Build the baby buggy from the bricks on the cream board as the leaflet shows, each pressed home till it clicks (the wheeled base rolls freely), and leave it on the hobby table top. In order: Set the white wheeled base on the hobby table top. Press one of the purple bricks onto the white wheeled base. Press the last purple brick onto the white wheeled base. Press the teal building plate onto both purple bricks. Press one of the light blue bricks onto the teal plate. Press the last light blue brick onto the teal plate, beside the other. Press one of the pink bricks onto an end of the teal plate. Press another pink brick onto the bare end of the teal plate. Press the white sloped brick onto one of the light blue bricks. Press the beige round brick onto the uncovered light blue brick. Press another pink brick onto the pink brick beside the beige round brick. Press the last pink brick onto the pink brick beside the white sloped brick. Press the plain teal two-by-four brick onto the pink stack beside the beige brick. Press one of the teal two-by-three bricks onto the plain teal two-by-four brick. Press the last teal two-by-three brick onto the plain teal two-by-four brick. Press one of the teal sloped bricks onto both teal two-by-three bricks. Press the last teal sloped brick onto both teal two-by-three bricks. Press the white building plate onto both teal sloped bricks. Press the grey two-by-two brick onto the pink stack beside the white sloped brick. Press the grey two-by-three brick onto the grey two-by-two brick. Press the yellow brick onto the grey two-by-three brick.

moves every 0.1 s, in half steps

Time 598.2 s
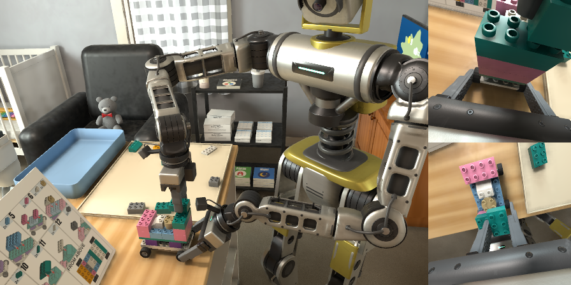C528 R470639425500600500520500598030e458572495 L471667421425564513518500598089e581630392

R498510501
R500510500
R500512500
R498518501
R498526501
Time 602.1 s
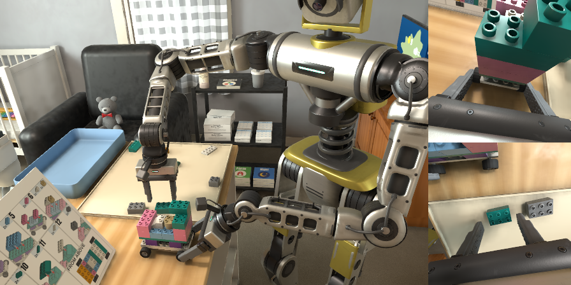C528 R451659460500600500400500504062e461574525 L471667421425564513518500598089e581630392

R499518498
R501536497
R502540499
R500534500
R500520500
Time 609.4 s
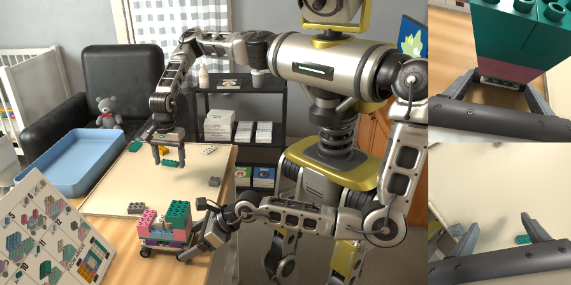C528 R454650497500600500406500533078e478565556 L471667421425564513518500598089e581630392

R484530606500506500500
R483530604500506500500
R481528601502506499500
R484524589e532494524
R488520571501504502500e524496519
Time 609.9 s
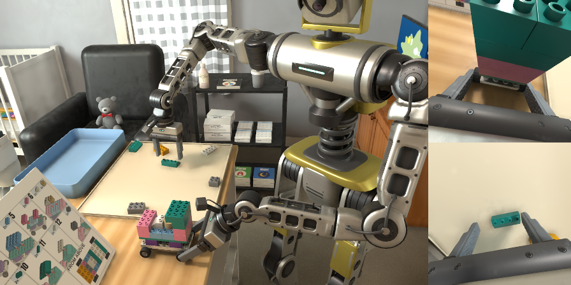C528 R450658523500600500407500537078e490562566 L471667421425564513518500598089e581630392

R493512539e514500510
hold
hold
R500500500
R500504500
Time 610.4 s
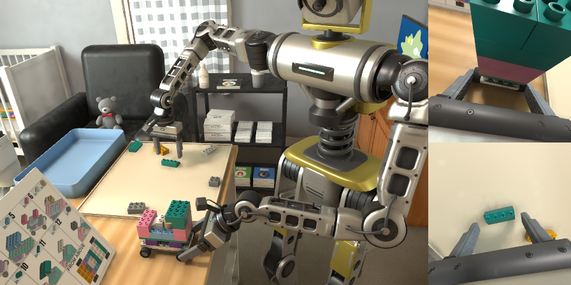C528 R450659526500600500408500538078e492562567 L471667421425564513518500598089e581630392

R500518500
R499534498
R500540500
R500534500
R500520500
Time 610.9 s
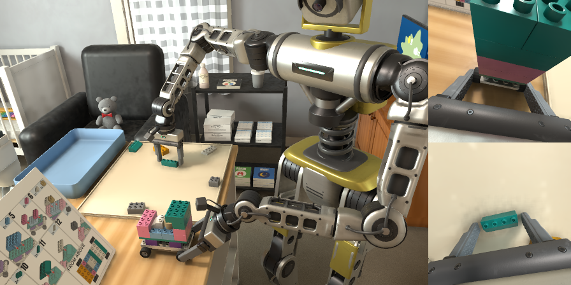C528 R450667526500600500408500538078e488563564 L471667421425564513518500598089e581630392

R497508499
hold
hold
R500500500499500498460
R500500500499500498460
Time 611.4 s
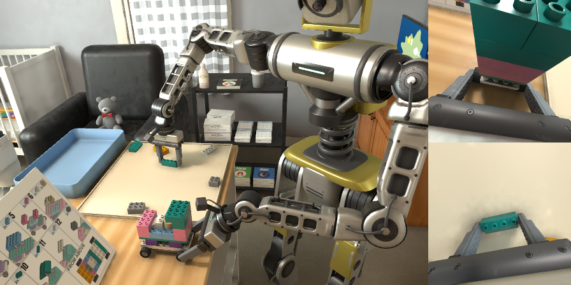C528 R450667526500600500408500538063e487563564 L471667421425564513518500598089e581630392

R500500500500500500460
R500500500500500500490
R501498497500500500490
R501482485500508500490
R505462466500518500500
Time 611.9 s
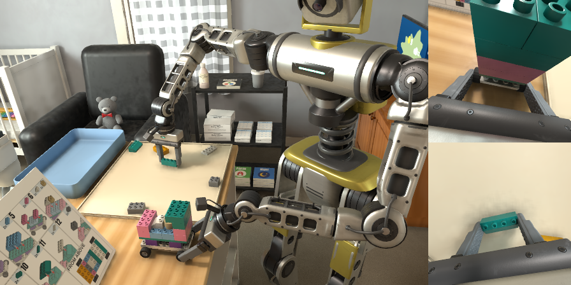C528 R450664524500600500409500542062e488563564 L471667421425564513518500598089e581630392

R509452443500526500500
R515454424500532500500
R518460408502536499500
R517464402500538500500
R518464398500538500500
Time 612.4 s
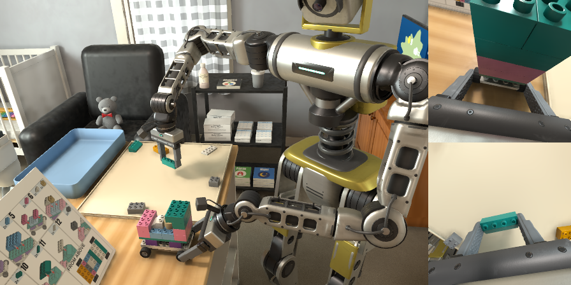C528 R454653502500600500426500568062e483564561 L471667421425564513518500598089e581630392

R518464398499538498500
R518464398500538500500e445510443
R520466397500538500500e445504437
R520466397500538500500e445504426
R519466399499538498500e448500423
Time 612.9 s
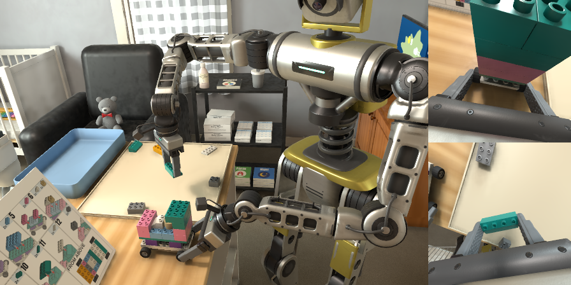C528 R460643475500600500453500589062e469567545 L471667421425564513518500598089e581630392

R519464399500538500500e453500419
R519464399500538500500e459502411
R520466399498538501500e464498409
R517468400498538501500
R517468406499536498500
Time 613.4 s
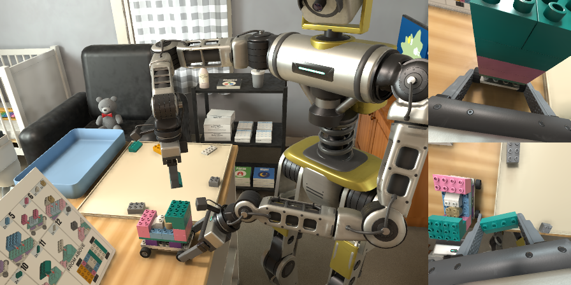C528 R465634448500600500486500599062e459566521 L471667421425564513518500598089e581630392

R516474411499532498500
R516484409500532500500
R516494405500532500500
R516504411498530501500
R514512429498526501500
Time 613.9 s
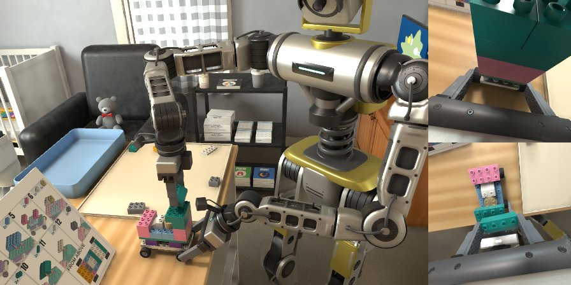C528 R469632424500600500515500599062e457567497 L471667421425564513518500598089e581630392

R506510459498516501500
R501504485
hold
hold
R499506503
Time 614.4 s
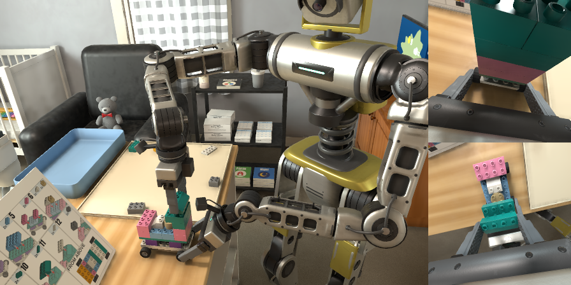C528 R470632421500600500519500598062e458568492 L471667421425564513518500598089e581630392

R497512503
R498512501
R498510501
R500512500
R500518500
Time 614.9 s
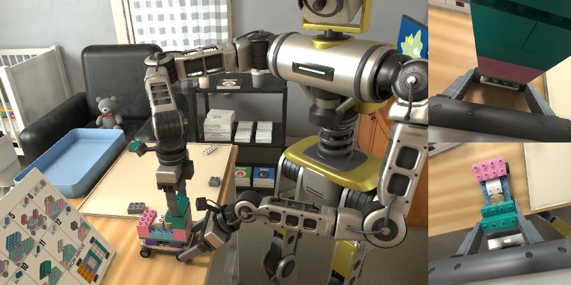C528 R470634421500600500519500598062e458569492 L471667421425564513518500598089e581630392

R500526500
R500534500500500500500
hold
hold
R499516503
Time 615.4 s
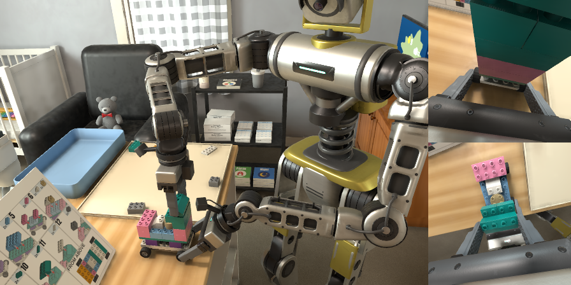C528 R470634421500600500519500598062e458569491 L471667421425564513518500598089e581630392

R498500501
R500492500
R500486500
hold
hold
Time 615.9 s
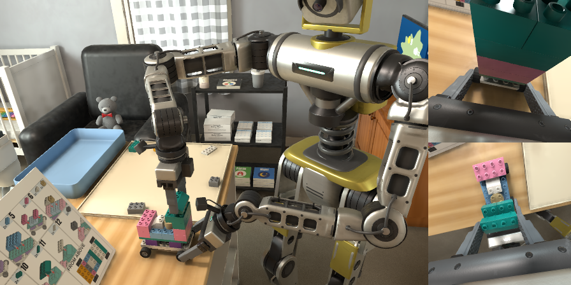C528 R470633421500600500519500598062e458568492 L471667421425564513518500598089e581630392

hold
R500504500
R501510502
R501512502
R498510501
R498512501e500498500
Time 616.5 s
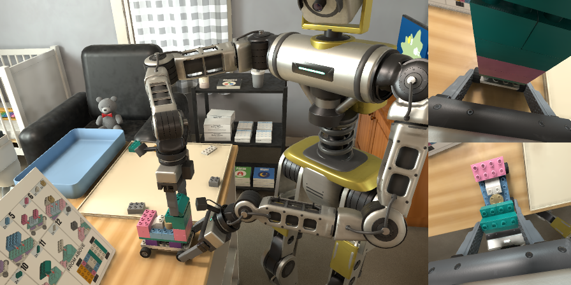C528 R470635421500600500519500598062e458569492 L471667421425565513518500598089e581630392

R500516500
R500524500
R500530500
R500530500
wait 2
R500514500
